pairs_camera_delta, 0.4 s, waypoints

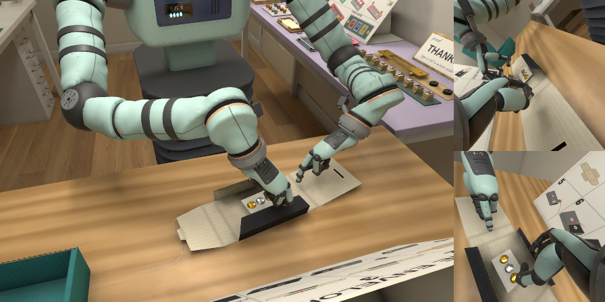R 79 85 611, -2 51 86, 75 58 -32, 17, tips 13 19 90, 14 60 91, 5 37 62. L 201 53 689, -2 79 61, 87 -29 39, 0, tips 28 -65 79, 24 -84 105, 5 -34 54. Base. Camera 1290, -2 -78 -63

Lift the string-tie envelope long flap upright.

R: position x=-43 y=+10 z=+1 rotation rx=-8.8 ry=-16.2 rz=-20.2 grip=-5 thumb thumb_x=+1 thumb_y=+3 thumb_z=+1 index index_x=+1 index_y=-4 index_z=+1 middle middle_x=+0 middle_y=+0 middle_z=+1 | L: position x=+68 y=-26 z=+37 rotation rx=-5.0 ry=-7.5 rz=+4.0 thumb thumb_x=+0 thumb_y=+0 thumb_z=+0 index index_x=+1 index_y=-8 index_z=-3 middle middle_x=+0 middle_y=+0 middle_z=+0 | base forward=+1 left=+0 turn_left=+0.0
